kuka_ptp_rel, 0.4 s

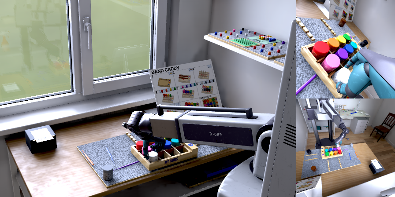R joints -7 74 105 -37 -81 104, 623 -43 71, -1 1 -100, 1 -100 -1, 21, tips 15 17 122, 15 73 123, 7 32 70, -8 29 64, -17 31 56. Torso joints 691. Base. Camera -386 1012 1000, 64 -65 -41, -70 -71 3

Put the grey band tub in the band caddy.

PTP_REL {A1 -0.04, A2 0.45, A3 -2.1, A4 -0.01, A5 -0.23, A6 -0.41}
GRIP(30.1)
SET_thumb({thumb_x 0.0, thumb_y -5.1, thumb_z 0.0})
SET_index({index_x 0.0, index_y 7.7, index_z 0.0})
SET_middle({middle_x -0.5, middle_y 1.9, middle_z 9.8})
SET_ring({ring_x 0.2, ring_y 0.4, ring_z 7.0})
SET_little({little_x -0.5, little_y 0.5, little_z 9.2})
